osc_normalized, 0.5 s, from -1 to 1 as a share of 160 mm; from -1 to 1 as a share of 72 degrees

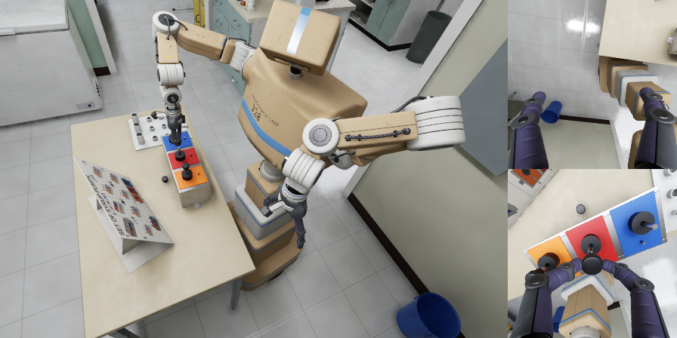R 337 -268 254, 1 0 -100, -60 -80 0, 23, tips 0 -20 145, 0 19 146. L 286 333 443, 0 0 -100, 0 -100 0, 126, tips 0 74 146, 0 -74 147. Base. Camera 601 535 1093, -42 -47 -78, -82 57 10

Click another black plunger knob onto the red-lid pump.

[-0.046, 0.044, -0.026, 0.001, 0.004, -0.004, 0.87, 0.000, 0.000, 0.000, 0.000, 0.000, 0.000, 0.001, -0.002, 0.000, 0.000, 0.000, 0.000, -1.00, 0.000, 0.000, 0.000, 0.000, 0.000, 0.000, 0.000, 0.000, 0.000]
